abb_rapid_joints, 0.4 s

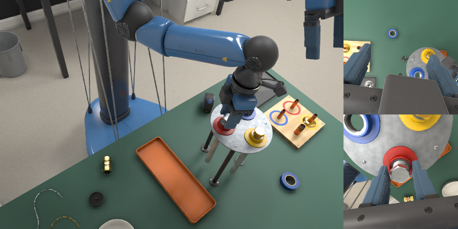R joints -16 25 83 0 -108 141, 560 -81 286, 0 0 -100, 81 -58 0, 38. L joints -11 28 111 1 -105 0, 637 104 490, 56 -12 -82, -20 -98 1, 94. Torso joints 845. Base. Camera 725 -541 859, -37 48 -79, 68 72 12
T_ROB_R: MoveAbsJ [-15.7,24.8,83.4,0.0,-108.3,141.4], vmax, fine, tool0;
T_ROB_R: g_MoveTo 37.7;
T_ROB_L: MoveAbsJ [-11.2,28.4,110.8,0.5,-104.5,0.1], vmax, fine, tool0;
T_ROB_L: g_MoveTo 94.0;
Set_torso [845.0];
Set_base [0.0,0.0,0.0];

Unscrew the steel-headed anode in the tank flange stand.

T_ROB_R: MoveAbsJ [-15.7,24.9,83.3,0.0,-108.3,141.2], vmax, fine, tool0;
T_ROB_R: g_MoveTo 0.0;
T_ROB_L: MoveAbsJ [-11.2,28.5,110.7,0.5,-104.5,0.1], vmax, fine, tool0;
Set_base [0.0,-0.1,0.0];
